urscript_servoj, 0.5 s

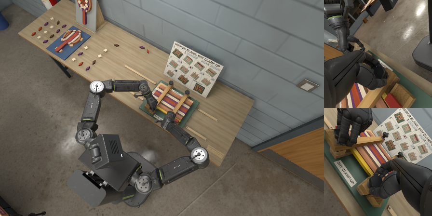R joints 104 38 -115 117 54 -56 77, 505 -74 108, -1 0 -100, 95 31 -1, 28, tips 12 19 104, 21 59 105, 5 60 105, -8 33 50, -18 34 45. L joints 93 36 -102 86 126 -62 -68, 505 78 107, 0 2 -100, 30 95 2, 29, tips 13 -20 105, 20 -61 106, 5 -61 106, -8 -33 49, -18 -34 44. Torso joints 733. Base. Camera 107 -295 1355, 32 23 -92, 57 -82 0
servoj([1.8157, 0.6555, -2.0138, 2.0501, 0.9490, -0.9736, 1.3481]) # right
rq_move(166) # right
set_thumb([0.012, 0.019, 0.104]) # right
set_index([0.021, 0.059, 0.105]) # right
set_middle([0.005, 0.060, 0.105]) # right
set_ring([-0.008, 0.033, 0.050]) # right
set_little([-0.018, 0.034, 0.045]) # right
servoj([1.6146, 0.6208, -1.7833, 1.5058, 2.2069, -1.0878, -1.1954]) # left
rq_move(164) # left
set_thumb([0.013, -0.020, 0.105]) # left
set_index([0.020, -0.061, 0.106]) # left
set_middle([0.005, -0.061, 0.106]) # left
set_ring([-0.008, -0.033, 0.049]) # left
set_little([-0.018, -0.034, 0.044]) # left
set_torso([0.733])
set_base([0.000, 0.000, 0.0000])

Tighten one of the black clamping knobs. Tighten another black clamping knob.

servoj([1.8871, 0.6973, -2.1149, 1.9795, 1.2062, -0.6313, 0.7574]) # right
rq_move(150) # right
set_thumb([0.013, 0.017, 0.104]) # right
set_index([0.020, 0.063, 0.106]) # right
set_middle([0.005, 0.064, 0.105]) # right
set_ring([-0.008, 0.033, 0.051]) # right
set_little([-0.018, 0.034, 0.046]) # right
servoj([1.7427, 0.7053, -1.9520, 1.7134, 2.0777, -0.7433, -0.7102]) # left
rq_move(150) # left
set_thumb([0.013, -0.018, 0.105]) # left
set_index([0.021, -0.064, 0.106]) # left
set_middle([0.005, -0.063, 0.106]) # left
set_ring([-0.008, -0.033, 0.050]) # left
set_little([-0.018, -0.033, 0.045]) # left
set_base([0.000, 0.000, 0.0004])
